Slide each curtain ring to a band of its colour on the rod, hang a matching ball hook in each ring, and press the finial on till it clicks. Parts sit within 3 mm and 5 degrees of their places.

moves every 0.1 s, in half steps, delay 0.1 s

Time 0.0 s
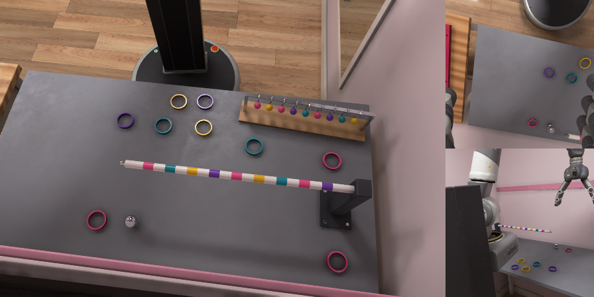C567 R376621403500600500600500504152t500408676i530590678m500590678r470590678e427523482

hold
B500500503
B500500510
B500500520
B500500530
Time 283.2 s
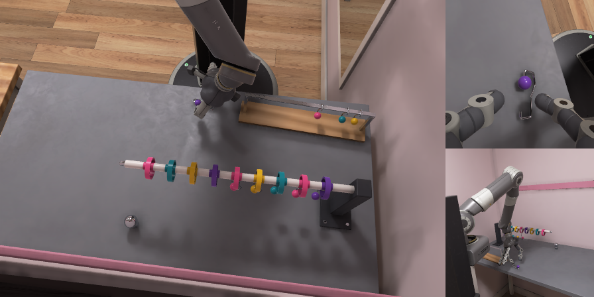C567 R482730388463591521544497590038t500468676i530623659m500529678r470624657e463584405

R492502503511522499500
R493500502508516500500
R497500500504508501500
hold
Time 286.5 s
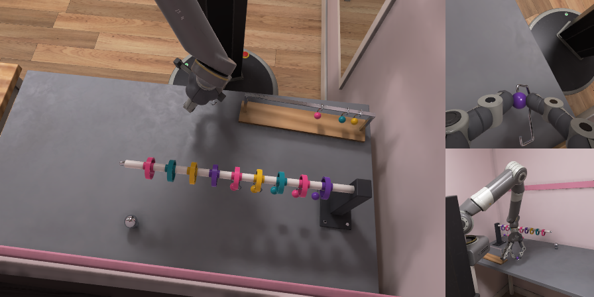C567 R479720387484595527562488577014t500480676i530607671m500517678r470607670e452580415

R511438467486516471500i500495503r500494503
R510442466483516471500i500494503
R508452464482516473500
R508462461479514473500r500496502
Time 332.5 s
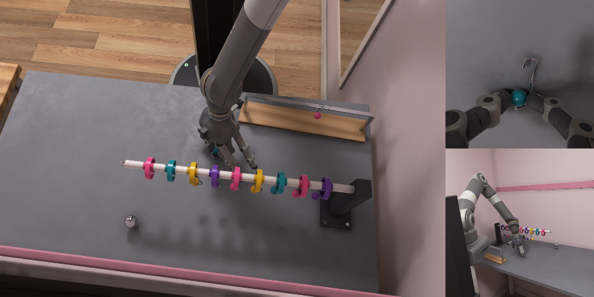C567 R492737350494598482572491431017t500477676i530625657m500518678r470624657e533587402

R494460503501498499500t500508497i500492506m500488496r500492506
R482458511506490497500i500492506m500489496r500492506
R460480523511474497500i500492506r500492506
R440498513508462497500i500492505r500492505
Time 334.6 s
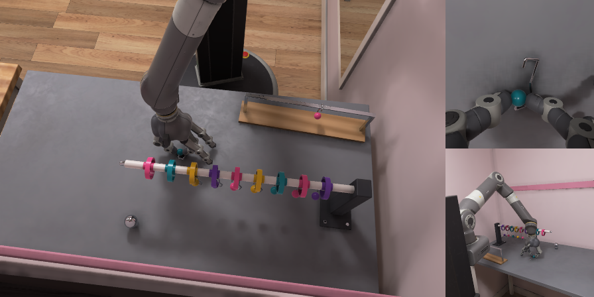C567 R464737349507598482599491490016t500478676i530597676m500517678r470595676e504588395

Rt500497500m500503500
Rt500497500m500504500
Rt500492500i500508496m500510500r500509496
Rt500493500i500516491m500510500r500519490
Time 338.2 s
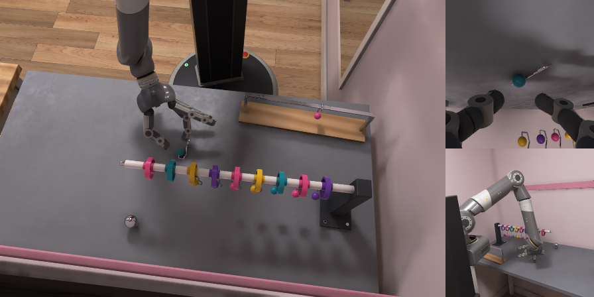C567 R460732356534566433592490537038t500468676i530622660m500530678r470624658e463591402

Re503500497
hold
R499502499
R507512490
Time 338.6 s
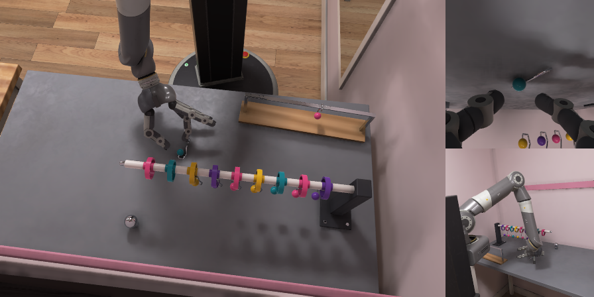C567 R460732356533566433593490537038t500468676i530622660m500530678r470624658e464591401

R515522478
R516526474
R514524475
R508514485
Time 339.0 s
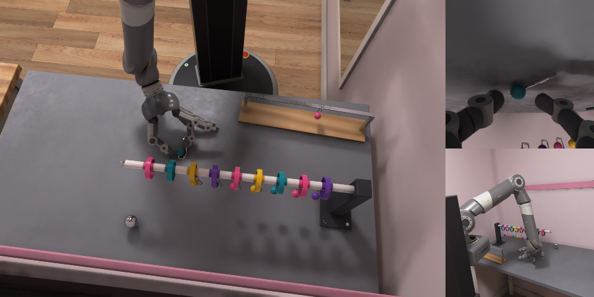C567 R463737351534567433592490537038t500468676i530622660m500530678r470624658e465595399

hold
hold
R500500500t500504500i500503497m500496500
Rt500505500m500495500
Rm500495500
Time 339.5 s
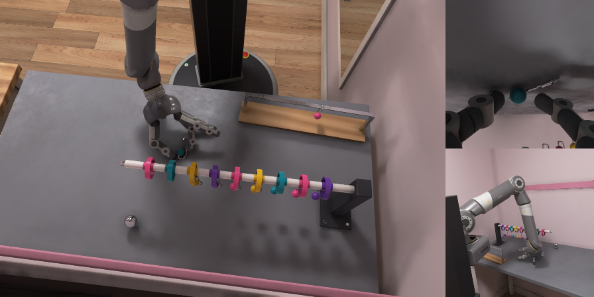C567 R463738350533567433593490537035t500470676i530621660m500528678r470624658e465596398

Rt500505500m500495500
Rt500505500m500495500
Rm500495500
Rt500504500m500495500
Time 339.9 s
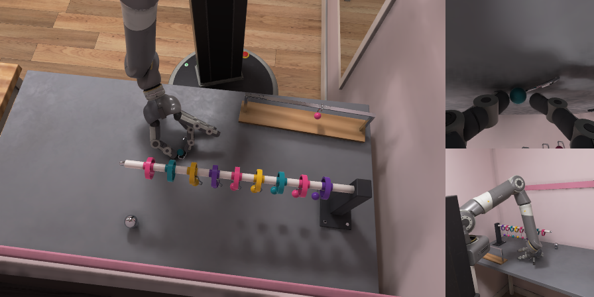C567 R463738350533567433593490537022t500476676i530621660m500521678r470624658e465596398

Rt500504500m500495500
Rt500504500m500495500
Rt500501500m500498499
Rt500503498i500502498m500494497r500499501
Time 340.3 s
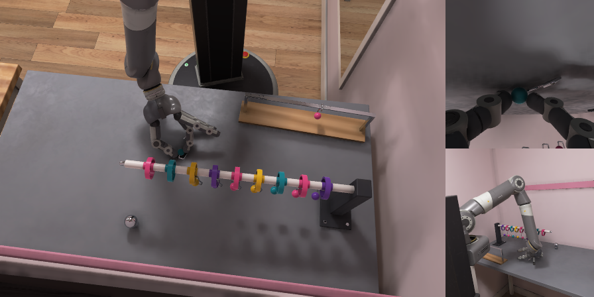C567 R463738350533567433593490537017t500478676i530621660m500518679r470624658e465596398

Rt500506497i500497502m500490495r500494505
R500496500i500494505m500490496r500490508
R500474500501500499500t500507498i500493505
R501454499505502494500i500495503m500490497r500492506
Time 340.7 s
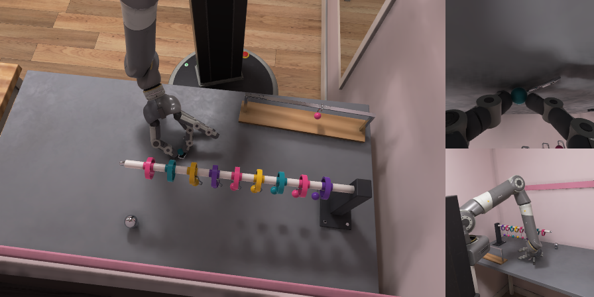C567 R463737350534567433593490537015t500479675i530614666m500517677r470617664e465596398

R503462497513508485500i500496503r500492505
R503480494520512475500i500493504r500492505
R502490491524514468500t500507498i500493504m500489496r500492505
R503492494528518466500i500496502r500492505
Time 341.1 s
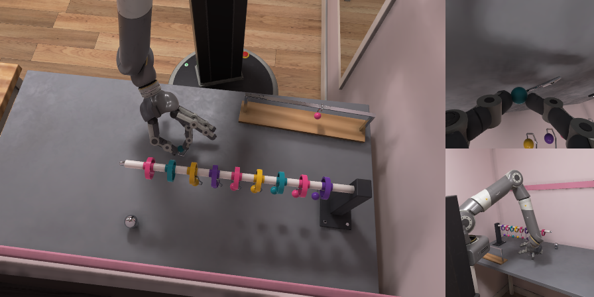C567 R464730349540569440592469526015t500479675i530605672m500517678r470606671e465588402

R503492497528520466500i500495502r500493504
R504492498528520466500i500495503
R504494501530520467500i500494503
R506494505530522467500i500495502r500498501
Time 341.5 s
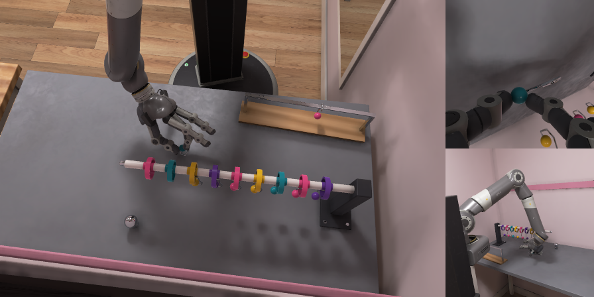C567 R465729349548570447584446505015t500479676i530600674m500517678r470600674e462588404

R506494508530524467500
R503496511530524470500i500497501r500498501
R503496514531524472500
R506496517531526472500
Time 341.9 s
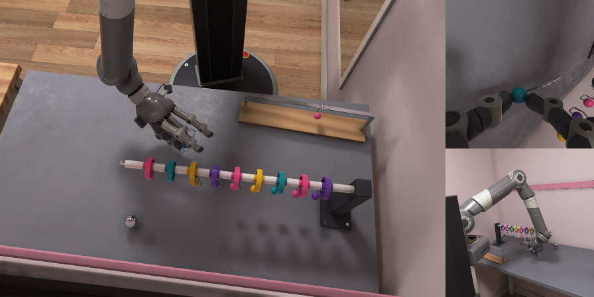C567 R466727352556569454565429473015t500479676i530595676m500517678r470598675e458589405

R506496517531526474500
R505498518531526474500
R506498517533524473500
R508500515533522473500
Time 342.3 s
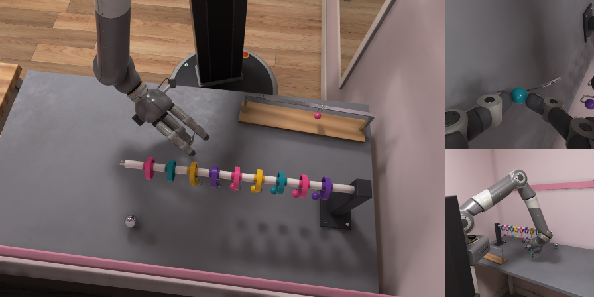C567 R468727356562567459541428444015t500479676i530595676m500517678r470598675e456589406

R505502513534520472500
R506504511534518472500
R508506510535516470500
R509506508535514470500
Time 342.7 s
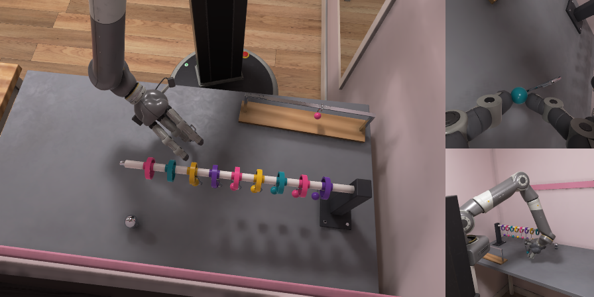C567 R470727358571563467517440422015t500479676i530595676m500517678r470598675e452594406

R509508505535512470500
R509508502537512469500
R509510502535510467500
R508512500534510469500
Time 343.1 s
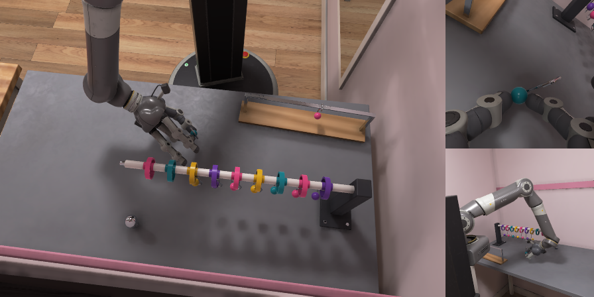C567 R472729359581554476499459409015t500479676i530595676m500517678r470598675e449601405

R507512501530508473500
R507512501524506476500
R506520500515504484500
R503532500507504493500
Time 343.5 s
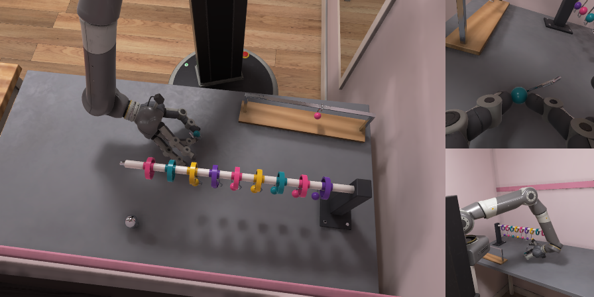C567 R473732360589542481489481403015t500479676i530595676m500517678r470598675e443613405

R501534501503502497500
R501528501
R500516500
hold
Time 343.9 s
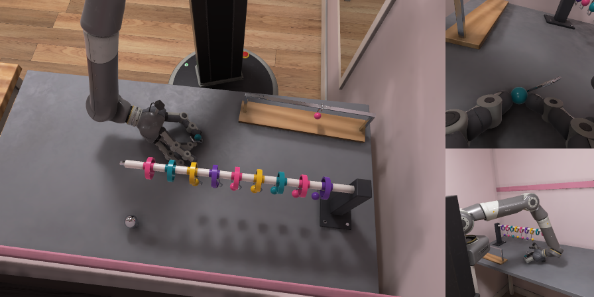C567 R474738360590540481487483402015t500479676i530595676m500517678r470598675e441622405

hold
Rt500505498m500492497r500499500
R497500500t500502499m500497499
Rt500499500m500501500r500501500
Rt500498500m500502500r500501500
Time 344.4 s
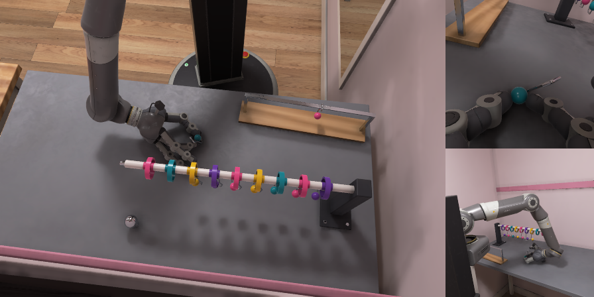C567 R473738360590540481487483402016t500478676i530595676m500518678r470597675e441622405

Rt500497500m500503500
R497500500t500496500m500504500
R492500500t500488500i500514492m500513500r500507496
R483500501t500481500i500517491m500520500r500518488
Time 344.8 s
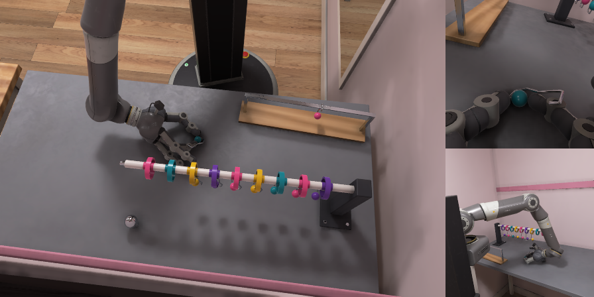C567 R473738360590540481487483402024t500475676i530595676m500522678r470599675e441622405

R479498500t500482500i500517490m500519500r500519488
R476498500i500515490m500512500r500516488
R476500500i500513490r500511491
R476500500i500510492r500505496
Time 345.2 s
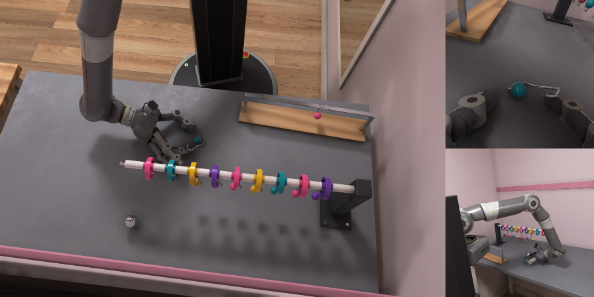C567 R467738360590540481487483402062t500457676i530619662m500542678r470618662e438624406

R476498500r500503497
R476498500r500505496
R473490500
R473480500
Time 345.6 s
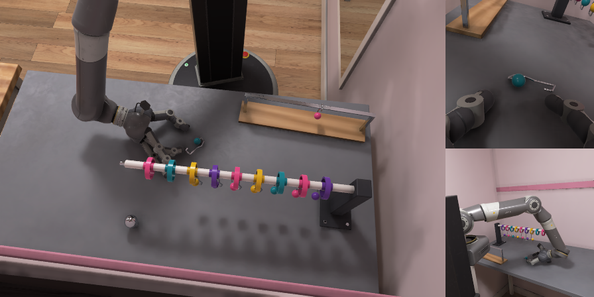C567 R462738360590540481487483402063t500456676i530624658m500542678r470623659e437625408

R480462501
R487448502
R492444503
R493450502
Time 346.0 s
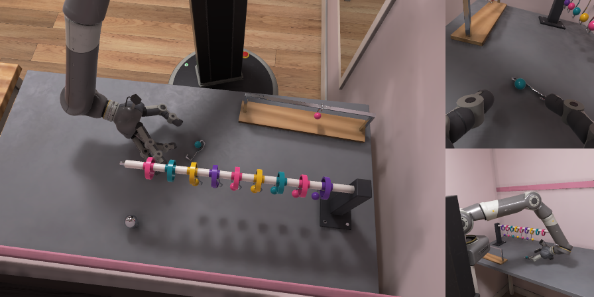C567 R458729360590540481487483402063t500456676i530624657m500542678r470624657e436619409

R494472500
hold
hold
hold
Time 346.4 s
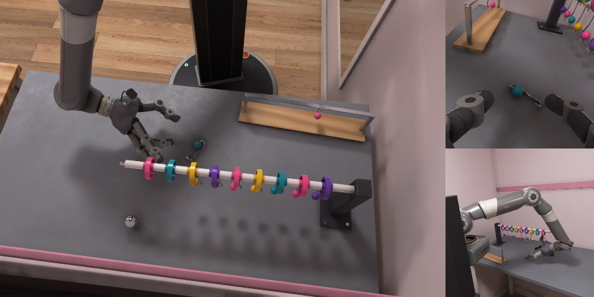C567 R457723360590540481487483402063t500456676i530624657m500542678r470624657e436613411

R510504498503496508500t500504500m500496500
R518508498504490517500t500512500m500488500
R528512496504482525500m500488500
R534514496506476532500t500505499m500493498r500499501
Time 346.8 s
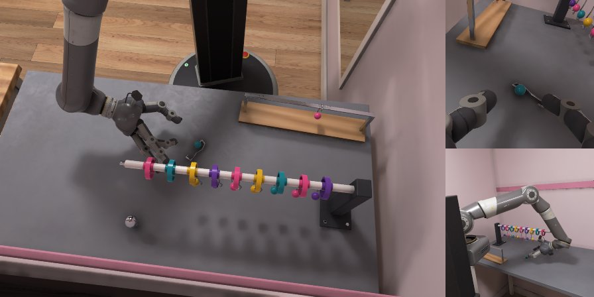C567 R460725360587548487494484402051t500461676i530624657m500535678r470624657e440611408

R539512495505474537500t500519495i500495504m500473491r500496503
R539508495500470538500t500504499i500501500m500494499r500499500
R537502495495468538500t500517495i500496503m500478493r500497502
R532496497490468537500t500495502i500503498m500512504r500503497
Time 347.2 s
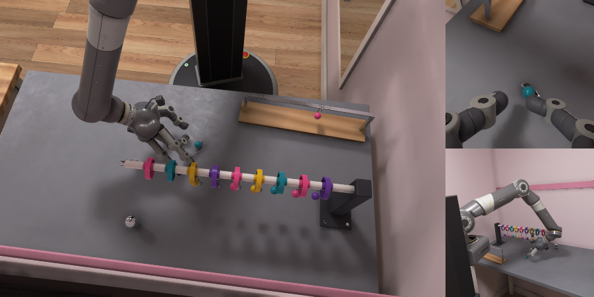C567 R468728359572570504519487403022t500473674i530622659m500519674r470622659e458602399

R528496496492470539500m500513504r500503498
R524498495492470539500m500516505
R519500491490470537500
R515502487486470536500
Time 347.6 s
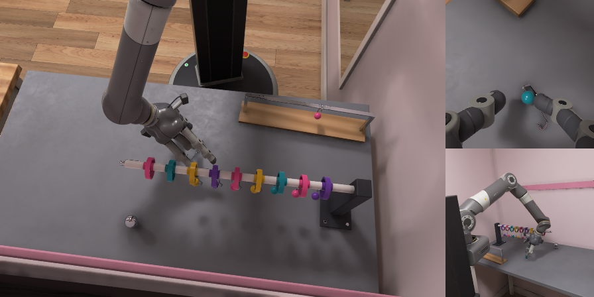C567 R473728359547587513544489411036t500470675i530624658m500529678r470625657e480591395

R511502485483470533500i500501499e573468509
R509500487483474528500e557472512
R507502490485480519500
R502502491489484515500
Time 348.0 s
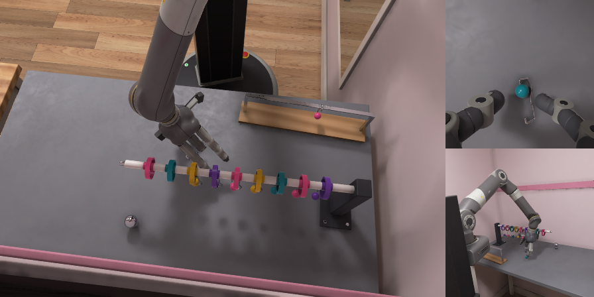C567 R475728355524597509564491424038t500469675i530623658m500530678r470625657e496585397

R500500494495492509500
Ri500502498
hold
hold
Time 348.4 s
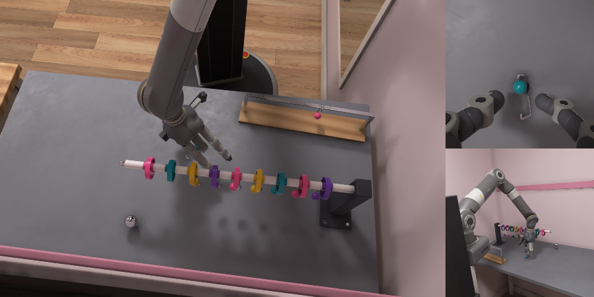C567 R475729354518598506568492427038t500469675i530623658m500530678r470625657e500583398

R504518501
R509534502
R510540501
R509536502
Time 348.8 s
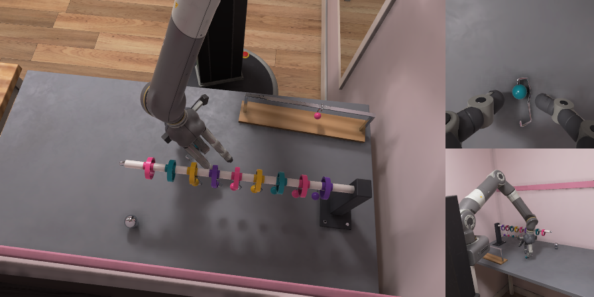C567 R476734355519598506568492427038t500469675i530623659m500530678r470625657e500585396

R504522501497502500500
hold
hold
hold
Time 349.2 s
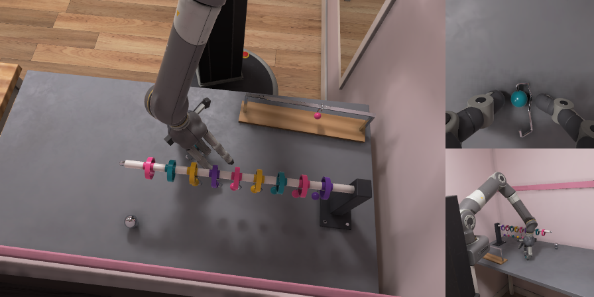C567 R477737355519598505567491427038t500469675i530623659m500530678r470625657e500589395

Rt500504500i500502498m500495500
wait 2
Rt500504500m500495500
Rt500504500
Rm500495500
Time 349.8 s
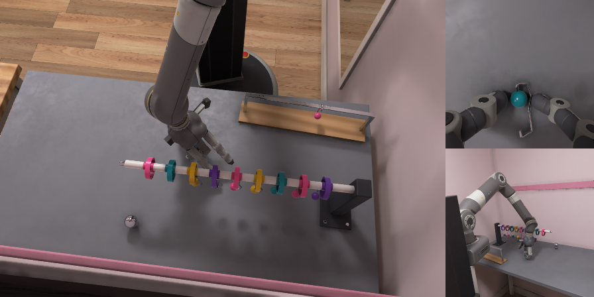C567 R477737355519598505568491427028t500473675i530622659m500524678r470625657e500588395

Rt500504500m500495500
Rm500495500
Rt500504500m500495500
Rt500501501m500500501
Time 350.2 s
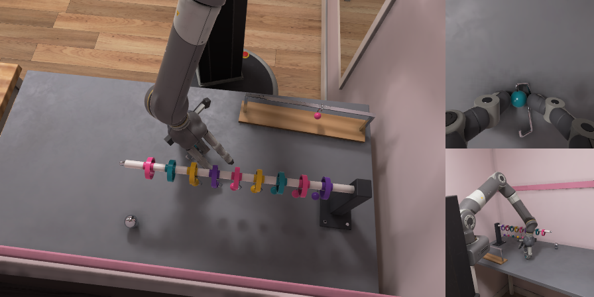C567 R477737355519598505567491427018t500477675i530622659m500519678r470625657e500588395

Rt500501499i500502498m500496498r500499501
Rt500504498i500499501m500491496r500496504
Rt500506497i500495504m500488495r500493506
Rt500507498i500492506m500490496r500492507
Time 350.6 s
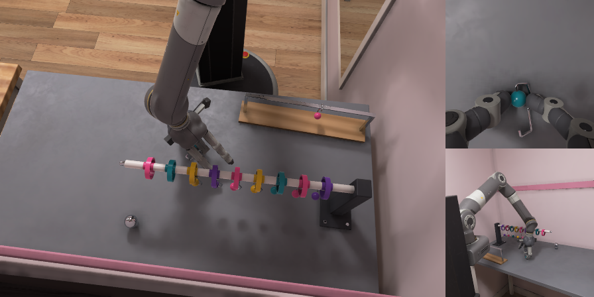C567 R477737355519598505568491427017t500477675i530621660m500517678r470624658e500588395

R501486501i500491507r500492506
R501464501i500492506r500492506
R502460521501504501500i500492505r500492506
R508478556502510504500t500507498i500496502m500490497r500492505
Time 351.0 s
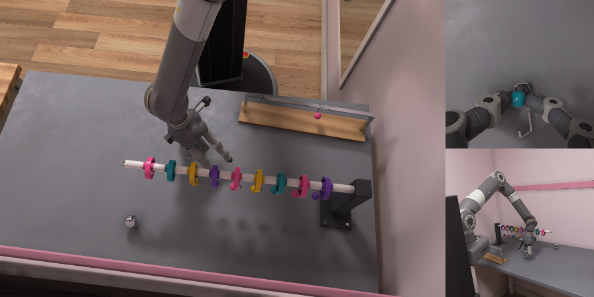C567 R477734355519598505567491427015t500478675i530612667m500517677r470614666e501586396

R511494575i500497502
R506496571501502499500i500494503r500497502e485468522
R501504550501500496500m500489496r500495502
R498518523
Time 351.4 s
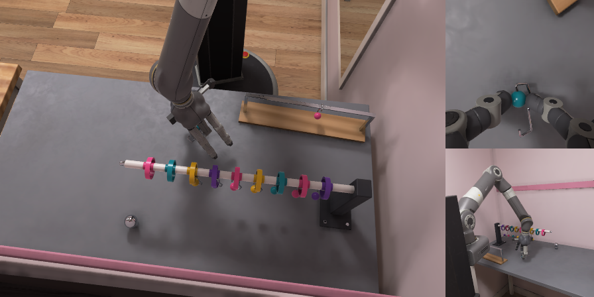C567 R479731369517598505564492424015t500478675i530606671m500517678r470606671e502578401

R500528506i500496502r500497502
R500530500i500495502r500495502
R500522500
Ri500496502r500497501
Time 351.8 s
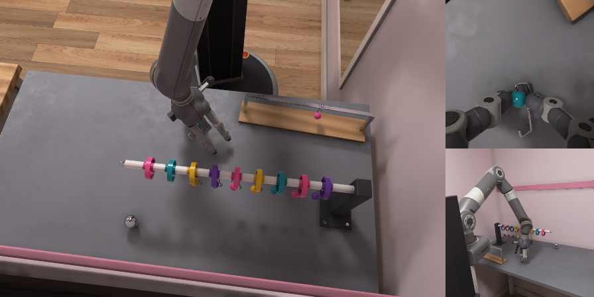C567 R479736372519598505564492424015t500478675i530599675m500517678r470601674e499580399

Rr500497501
hold
hold
Rt500504499m500494498r500500501
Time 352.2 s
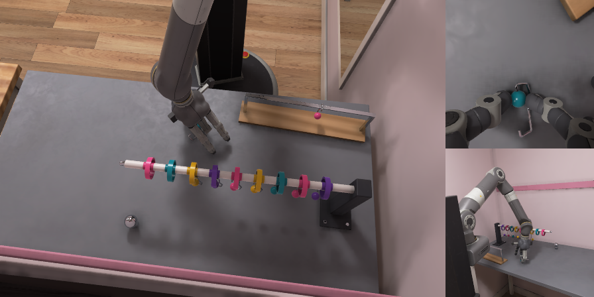C567 R479737372519598505564492424015t500478675i530595676m500517678r470595676e499581399

R500500500t500501500m500499500r500502499
Rt500498500i500501500m500502500
Rt500497500m500503500
Rt500496500m500504500
Rt500492500i500508496m500509500r500508496
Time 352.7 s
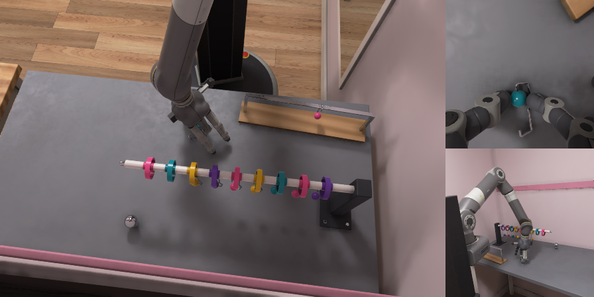C567 R479737372519598505564492424019t500476676i530596676m500519678r470597675e499581399

Ri500518489m500510500r500517490
Ri500520488r500520488
Ri500518487r500518488
Ri500512490r500511491
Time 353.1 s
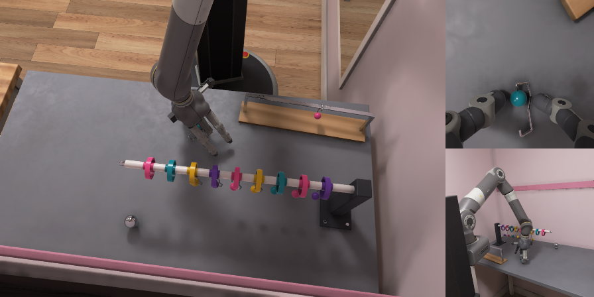C567 R479737372519598505564492424037t500469676i530614666m500529678r470615665e499581399

Rt500499500i500508493r500506495
Rr500503497
R500496500r500505496
R500492500
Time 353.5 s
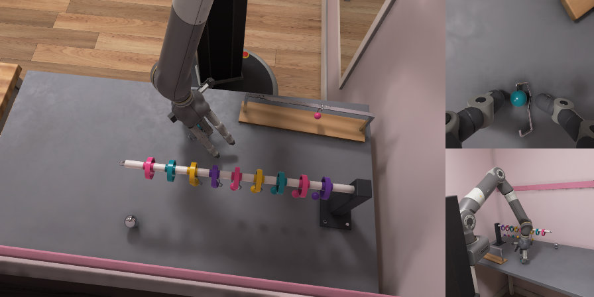C567 R479737372519598505564492424038t500468676i530623658m500530678r470621660e499581399

R500480500i500501499r500503497
R500462500
R500452500
R500450500
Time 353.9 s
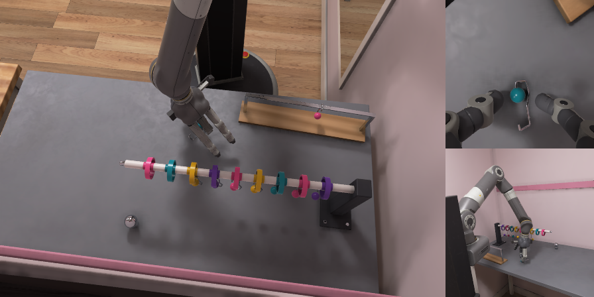C567 R479732372519598505564492424038t500468676i530624657m500530678r470624657e500578401

R500464500
R500484500
hold
hold
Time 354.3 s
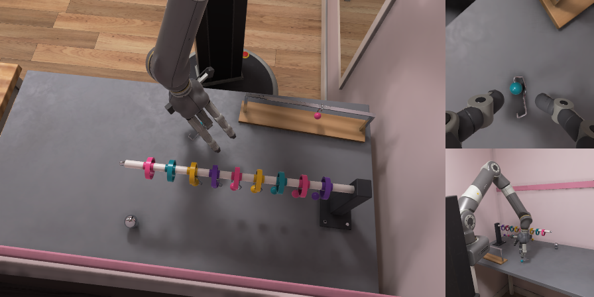C567 R479724372519598505564492424038t500468676i530624657m500530678r470625657e502572405

hold
R486506498507500493500
R473514494515500487500
R473526489518498481500
